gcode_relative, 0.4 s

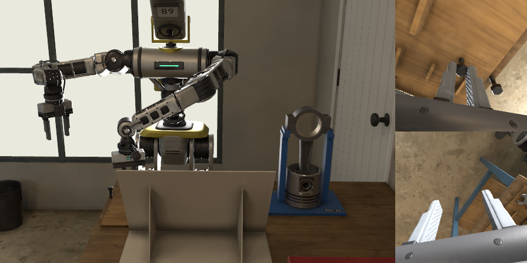R 340 -380 212, 0 1 -100, -72 69 0, 60. L 417 -106 58, 1 1 -100, 32 -95 -1, 16. Base. Camera 1922 247 737, -95 -7 -30, -7 100 0

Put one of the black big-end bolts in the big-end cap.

T2 G91 G1 X1.7 Y6.8 Z46.2 A0.7 B0.0 C-1.5 S0.0
